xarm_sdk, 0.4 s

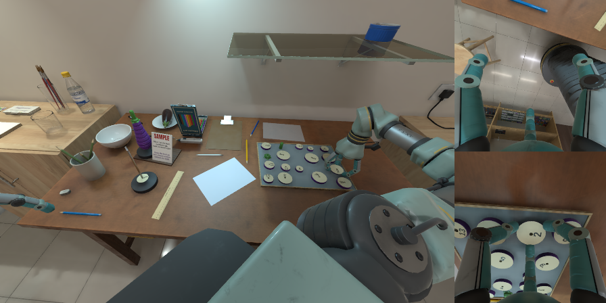R 133 -699 25, 0 0 -100, -33 94 0, 47, tips 0 -31 147, 29 16 146, -28 16 146. L 480 199 210, 0 0 -100, 0 -100 0, 142, tips 0 82 147, 71 -41 147, -71 -41 147. Base. Head -41 43. Camera 86 -57 549, 55 -48 -68, -66 -75 0
right.set_servo_cartesian([133.4, -699.3, 24.6, -179.8, -0.3, -160.8])
right.set_gripper_position(284)
right.move_thumb(0.0, -30.5, 146.5)
right.move_index(28.5, 16.2, 146.4)
right.move_middle(-27.7, 15.6, 146.5)
left.set_servo_cartesian([479.8, 198.6, 210.4, -179.9, 0.1, 0.0])
left.set_gripper_position(850)
left.move_thumb(0.0, 82.0, 146.6)
left.move_index(71.1, -41.0, 146.5)
left.move_middle(-71.1, -41.0, 146.5)
base.move(0.0, 0.0, 0.0)
head.move(-41.2, 43.0)

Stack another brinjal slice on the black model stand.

right.set_servo_cartesian([143.8, -682.5, 70.6, -179.7, -0.3, -160.8])
right.set_gripper_position(195)
right.move_thumb(0.0, -27.5, 145.8)
right.move_index(23.4, 13.9, 145.6)
right.move_middle(-22.8, 13.5, 145.4)
left.set_servo_cartesian([479.3, 199.2, 210.6, -180.0, 0.1, 0.0])
base.move(0.0, 0.1, 0.0)
